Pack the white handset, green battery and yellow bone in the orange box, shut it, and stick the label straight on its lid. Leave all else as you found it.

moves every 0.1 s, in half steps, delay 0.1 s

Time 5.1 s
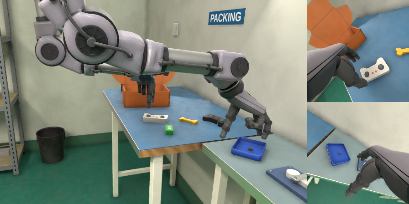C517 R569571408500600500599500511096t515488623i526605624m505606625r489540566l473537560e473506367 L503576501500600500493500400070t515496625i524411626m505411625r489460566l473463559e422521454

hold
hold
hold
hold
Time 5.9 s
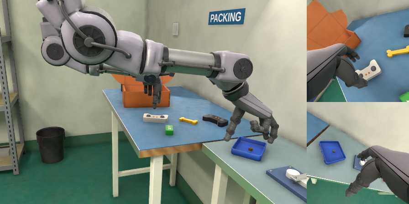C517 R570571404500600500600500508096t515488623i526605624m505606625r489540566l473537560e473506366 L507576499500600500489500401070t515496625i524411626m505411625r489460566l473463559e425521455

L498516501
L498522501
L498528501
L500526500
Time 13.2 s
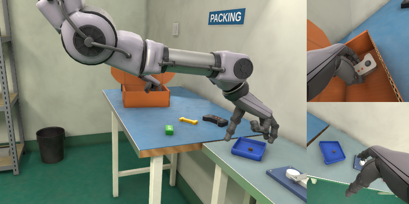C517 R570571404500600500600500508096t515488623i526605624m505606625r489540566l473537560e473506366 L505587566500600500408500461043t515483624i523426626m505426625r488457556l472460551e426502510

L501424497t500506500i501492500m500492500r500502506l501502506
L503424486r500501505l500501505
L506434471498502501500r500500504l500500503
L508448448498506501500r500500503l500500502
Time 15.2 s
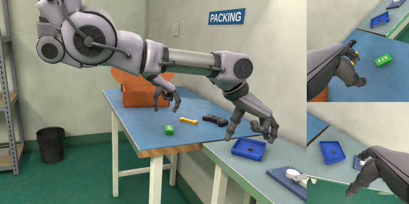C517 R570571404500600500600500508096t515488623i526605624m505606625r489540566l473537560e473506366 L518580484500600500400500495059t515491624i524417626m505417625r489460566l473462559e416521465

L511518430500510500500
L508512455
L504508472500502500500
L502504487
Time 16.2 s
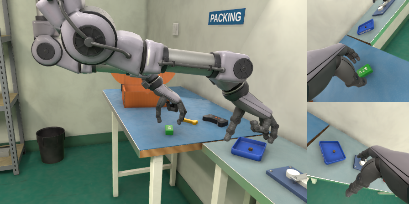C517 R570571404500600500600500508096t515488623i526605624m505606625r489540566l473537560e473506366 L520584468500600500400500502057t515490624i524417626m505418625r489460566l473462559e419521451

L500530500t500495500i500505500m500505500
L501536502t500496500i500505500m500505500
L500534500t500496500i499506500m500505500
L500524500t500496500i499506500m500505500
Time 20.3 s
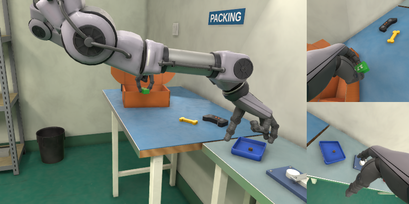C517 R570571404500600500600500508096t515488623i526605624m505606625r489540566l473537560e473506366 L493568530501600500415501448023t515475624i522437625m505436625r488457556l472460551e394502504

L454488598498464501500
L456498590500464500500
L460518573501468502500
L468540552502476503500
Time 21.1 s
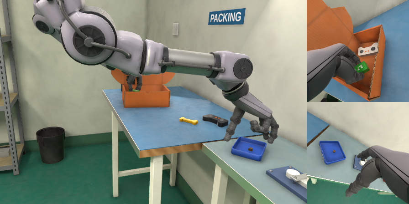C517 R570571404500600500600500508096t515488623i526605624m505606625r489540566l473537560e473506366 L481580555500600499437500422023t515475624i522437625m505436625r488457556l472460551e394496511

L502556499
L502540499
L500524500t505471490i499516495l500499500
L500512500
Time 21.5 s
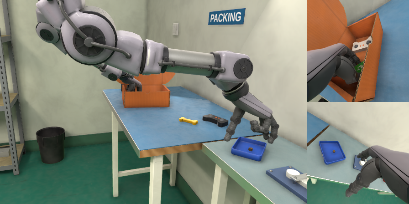C517 R570571404500600500600500508096t515488623i526605624m505606625r489540566l473537560e473506366 L481591555500600500437500423023t515475624i522437625m505436625r488457556l472460551e400504503

L500506500
hold
hold
L500498500t502478493i499513496m500509496
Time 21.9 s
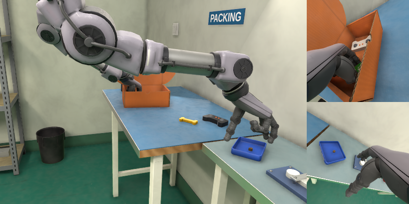C517 R570571404500600500600500508096t515488623i526605624m505606625r489540566l473537560e473506366 L481592555500600500437500423023t516475624i522437626m505437625r488457556l472460551e401505502

Lt501492499i500504499m500503499
L500498500t500501500i500499500m500499500
L500498500
L500492500i500499500m500499500
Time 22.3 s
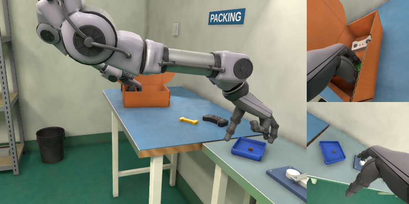C517 R570571404500600500600500508096t515488623i526605624m505606625r489540566l473537560e473506366 L481591555500600500437500423027t516477624i522435626m505435625r488457556l472460551e401505503

L500484500t500500499
L500470500t500502500i500497500m500497500
L498456501t500506500i501492499m500493500r500501503l500501502
L499436503t499508500i501489499m500491500r500502506l501502505
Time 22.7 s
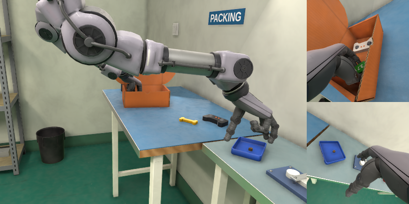C517 R570571404500600500600500508096t515488623i526605624m505606625r489540566l473537560e473506366 L481586555500600500437500423033t516479624i522431626m505431625r488458556l472460551e398502506

L503424501t499506500m500492500r500503507l501502506
L512420493t499502500r500501506l500501505
L523430484501498502500t500499500r500500504l500501503
L540446469l500501502
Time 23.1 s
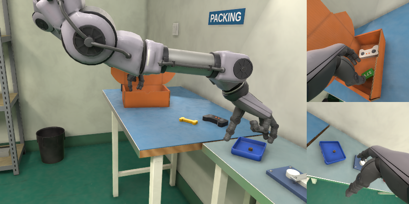C517 R570571404500600500600500508096t515488623i526605624m505606625r489540566l473537560e473506366 L482572554500600500437500422046t515485624i523423625m505424625r489460564l473462558e394493513

L554462458499498503500t500499500
L569484444499498503500r500500501l500500501
L580498435499496503500
L585510425
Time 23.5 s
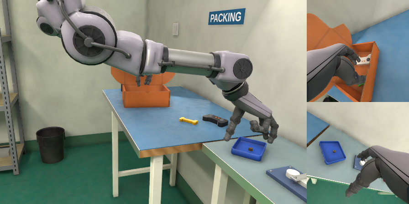C517 R570571404500600500600500508096t515488623i526605624m505606625r489540566l473537560e473506366 L494566545498600501438500421045t515484624i523423625m505423625r489460566l473463559e398497511

L583514424500498500500
L582520422500498500500
L579522426500496500500
L581528425
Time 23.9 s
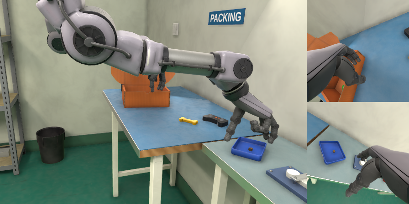C517 R570571404500600500600500508096t515488623i526605624m505606625r489540566l473537560e473506366 L511569530498600500440499420045t515484624i523423625m505423625r489460566l473463559e415513492

L576532425501498497500
L575536424501496497500
L572538426
L573538428499496498500
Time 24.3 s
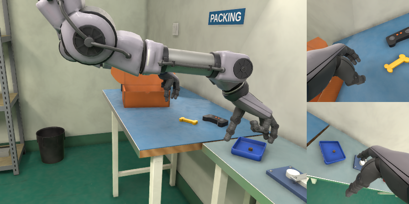C517 R570571404500600500600500508096t515488623i526605624m505606625r489540566l473537560e473506366 L526575514499600500442500418045t515484624i523423625m505423625r489460566l473463559e432519474

L569536432
L561532439499496498500
L548526452
L531518467
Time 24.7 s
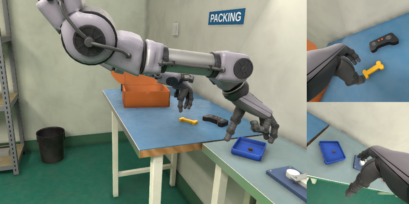C517 R570571404500600500600500508096t515488623i526605624m505606625r489540566l473537560e473506366 L540583501499600500444499417045t515484624i523423625m505423625r489460566l473463559e447517462

L518510480
L509504492
L503502498
hold
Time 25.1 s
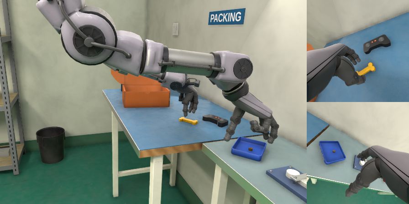C517 R570571404500600500600500508096t515488623i526605624m505606625r489540566l473537560e473506366 L543585497500600500444499417045t515484624i523423625m505423625r489460566l473463559e453515459

hold
L498508501t500498500i500501500m500502500
L498518501t500495500i500505500m500505500
L498530501502498499500m500505500
L500538500t500496500i500504500m500505500
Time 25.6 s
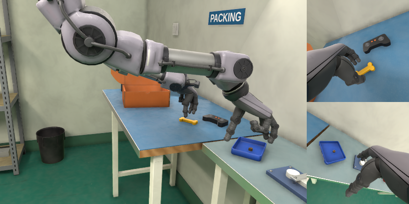C517 R570571404500600500600500508096t515488623i526605624m505606625r489540566l473537560e473506366 L543586497500600500444499417041t515482624i523425625m505426625r489460566l473463559e453515459

L500536500t500496500i500504500m500505500
L500524500i500504500m500505500
Lt500496500i500504500m500505500
L500504500t500496500i500504500m500505500
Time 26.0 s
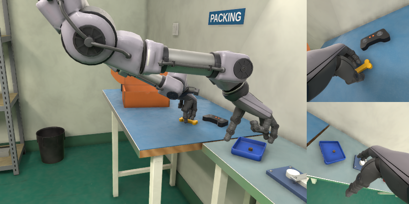C517 R570571404500600500600500508096t515488623i526605624m505606625r489540566l473537560e473506366 L543593497500600500445500416030t515477624i523430625m505432625r489460566l473463559e456513459

Lt500496500i500504500m500505500
Lt500496500i500504500m500505500
Lt500496500i500504500m500505500
Lt500496500i500504500m500506500
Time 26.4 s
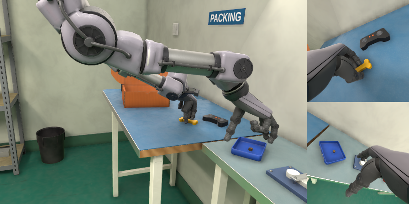C517 R570571404500600500600500508096t515488623i526605624m505606625r489540566l473537560e473506366 L543593497500600500445500416021t515473624i522435625m505439626r489460566l473463559e456513459

Lt500495500i500504500m500506500
Lt500495500i500505500m500506500
Lt500499500i500505500m500500499
L497500499i500505500
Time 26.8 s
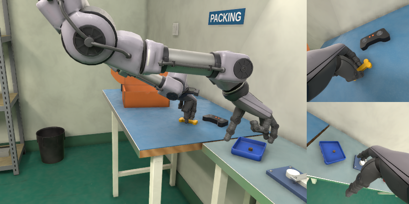C517 R570571404500600500600500508096t515488623i526605624m505606625r489540566l473537560e473506366 L543593497500600500445500416013t515470625i522440625m505444626r489460566l473463559e456513459

L499490498t500491498i500502499m500505498
L500474500t501479494i500506497m500511496r500500498l500500498
L502454499t503470489i499511495m500515494r500500497
L500444500t503469487i499514494m500516491r500500497l500500497
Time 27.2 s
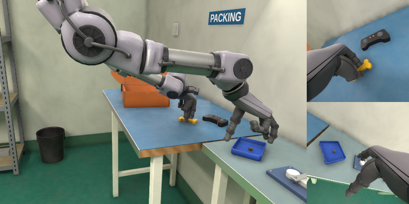C517 R570571404500600500600500508096t515488623i526605624m505606625r489540566l473537560e473506366 L543591497500600500445500416011t515469625i521442625m505444626r489460565l473463559e455514459

L500454500m500517491r500500497
L500468500r500500497l500500498
L500484500r500500497l500500498
hold
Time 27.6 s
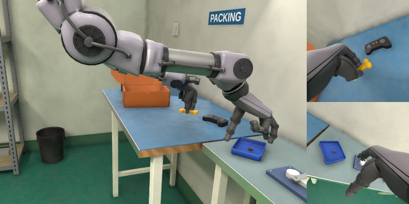C517 R570571404500600500600500508096t515488623i526605624m505606625r489540566l473537560e473506366 L543582497500600500445500416009t515468625i521442625m505444626r489460561l473463556e452515458

L500500500r500499497l500499498
hold
L500498500r500499498l500499498
L491494501
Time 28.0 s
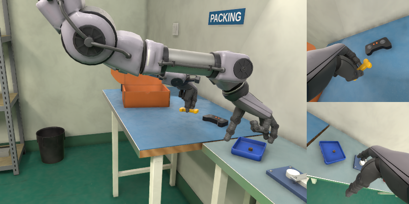C517 R570571404500600500600500508096t515488623i526605624m505606625r489540566l473537560e473506366 L543581497500600500445500416009t515468625i521442625m505444626r488459558l473462553e452515458

L477486500t504471488r500499499l500499498
L454472502498498501500
L435458505498496501500
L416446509500496500500
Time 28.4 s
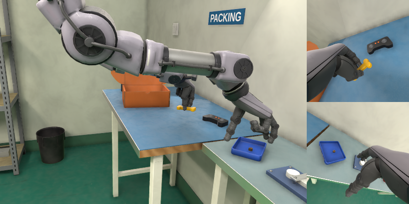C517 R570571404500600500600500508096t515488623i526605624m505606625r489540566l473537560e473506366 L537577497500600500446500416009t515468625i521442625m505444626r488458556l472461551e442519458

L406440511500496500500
L407444524500496500500
L417452541500496500500
L430460566500496500500
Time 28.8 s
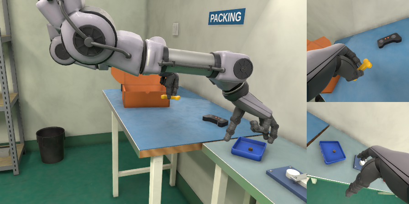C517 R570571404500600500600500508096t515488623i526605624m505606625r489540566l473537560e473506366 L521566500501600500448500415009t515468625i521442625m505444626r488458556l472461551e428521460

L439468584
L445476599501498502500
L448480604501496502500
L451484607
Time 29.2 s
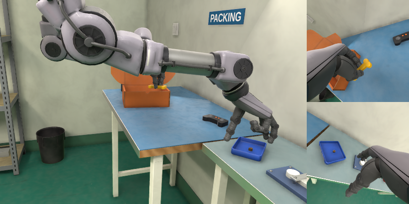C517 R570571404500600500600500508096t515488623i526605624m505606625r489540566l473537560e473506366 L507559516501600500450500414009t515468625i521442625m505444626r488458556l472461551e414518479

L452490609500496500500t503471488m500518490r500499499l500499500
L454504610500494500500
L460516604500494500500
L464530602500494500500
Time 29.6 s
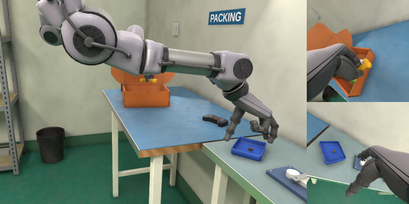C517 R570571404500600500600500508096t515488623i526605624m505606625r489540566l473537560e473506366 L498558538501600500452500412009t515468625i521442625m505445626r488457556l472460551e404505504

L464540602501494502500
L470552586501494502500
L479562566
L487576541
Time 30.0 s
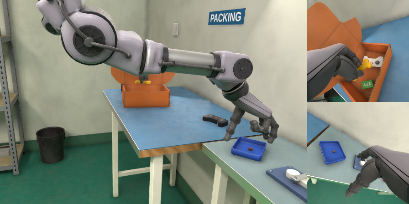C517 R570571404500600500600500508096t515488623i526605624m505606625r489540566l473537560e473506366 L490567560500600499456499410009t515468625i521442625m505445626r488457555l472460551e404498513

L493586519502498499500
L498588504
L501580497
L502560496
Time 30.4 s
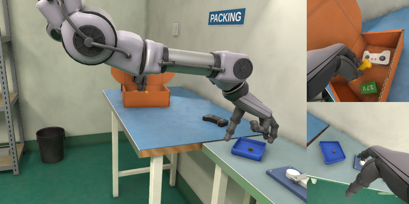C517 R570571404500600500600500508096t515488623i526605624m505606625r489540566l473537560e473506366 L489582564500600500457500409009t515468625i521442625m505445626r488457555l472460551e410504506

L501546497
L501528497
L502514499
L502506499
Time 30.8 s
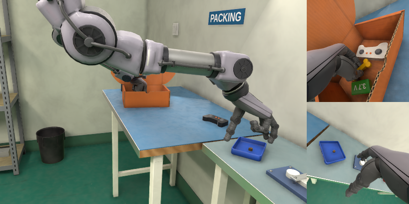C517 R570571404500600500600500508096t515488623i526605624m505606625r489540566l473537560e473506366 L489592564500600500457500410009t515468625i521442625m505445626r488457555l472460551e416508501

hold
L499502498
hold
Rt500502501i500499501m500498500 Lt502478492i499510497m500514493
Rt500505501i500495501m500495500 Lt500492498i500503499m500505498
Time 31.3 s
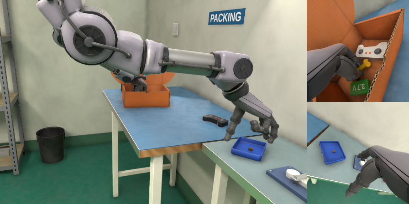C517 R570571404500600500600500508096t515488623i526605625m505606625r489540566l473537560e473506366 L489592564500600500457500410010t516468625i521442625m505445626r488457555l472460551e417509501

Rt500508501i499492501m500492500 L499500498t500501500i500499500m500499500
Rt500509501i499492500m500490500
Rt500510500i500495498m500489500 L499498498i500499500m500499500
Rt500510500i500497498m500489500 L500494500t500500499i500499500m500499500
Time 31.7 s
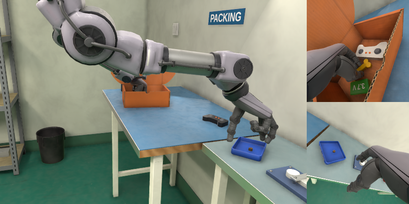C517 R570571404500600500600500508082t515498625i525593627m505596625r489540566l473537560e473506366 L489592564500600500457500410013t516470625i522441625m505443626r488457555l472460551e416509501

Rt500511500i500496499m500490500 L500484500t500502500i500497500m500497500
Rt500511500i499493500m500490500 L501468502t500505500i501494500m500492499r500501503l500501502
Rt500511500i499490500m500490500 L499452503t500504500m500492499r500503506l500501504
Rt500510500i499490500m500489500 L499436503t499500500i500497500r500503507l500501504
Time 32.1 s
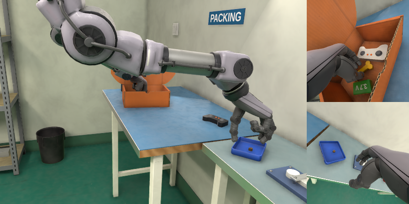C517 R570571404500600500600500508055t515513625i524585625m505581625r489540566l473537560e473506366 L489586564500600500457500410024t515474625i522435625m505436625r488458559l472461553e412506504

Rt500509500i499490500m500495500 L499424498498502501500t500498500m500498500r500501506l500501505
Rt500502500i499490500m500495500 L502420487497506502500r500500504
Rt500502500i500495500m500496500 L502428476491512505500r500500503l500501503
Ri500499500m500498500 L504444456485520507500l500501502
